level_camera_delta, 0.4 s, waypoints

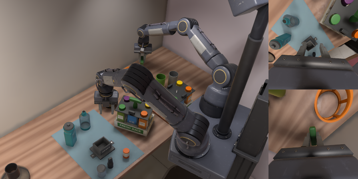R 95 1238 1596, -1 100 0, -100 -1 1, 19. L -96 1131 1041, 0 100 0, 100 0 1, 46. Base. Camera 2092, 2 68 73, 100 -4 0

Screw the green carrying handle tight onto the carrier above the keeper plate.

R514397471500508500482 L500500500 B500500500
